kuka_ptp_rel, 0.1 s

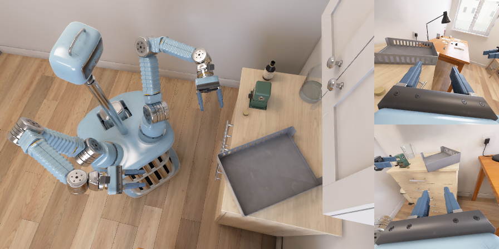R joints 0 -12 19 111 52 46 105, 417 -18 952, 41 86 -32, 90 -44 -2, 38. L joints -3 -45 -23 115 34 50 110, 320 370 973, 90 -40 -15, -41 -91 -3, 71. Torso joints 242. Camera 712 43 1895, -37 19 -91, 54 84 -4

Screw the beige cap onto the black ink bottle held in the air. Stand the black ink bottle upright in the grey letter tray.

R: PTP_REL {A1 -1.01, A2 2.87, A3 3.02, A4 -1.34, A5 -2.78, A6 -3.59, A7 3.28}
L: PTP_REL {A1 -0.03, A2 0.11, A3 -0.54, A4 -1.03, A5 -1.02, A6 0.01, A7 0.94}
